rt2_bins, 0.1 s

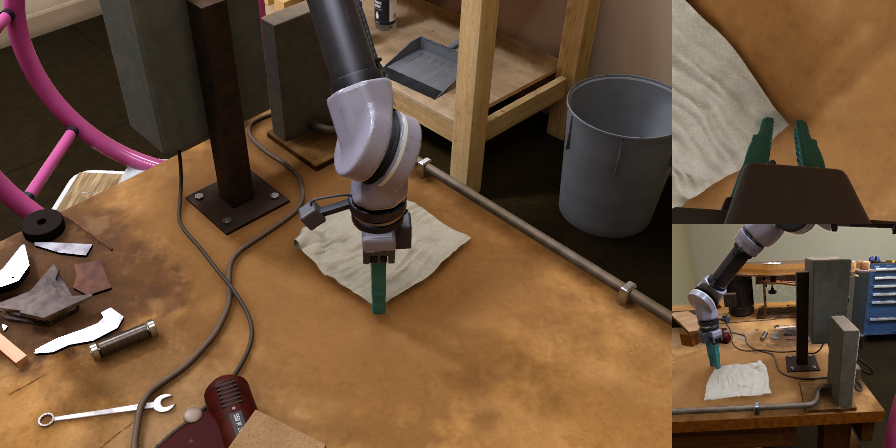R 571 -749 762, 0 0 -100, 12 -99 0, 21. Camera 635 -1478 1514, -12 75 -65, 99 12 -4

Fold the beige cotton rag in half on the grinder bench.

0 128 128 125 128 128 128 188
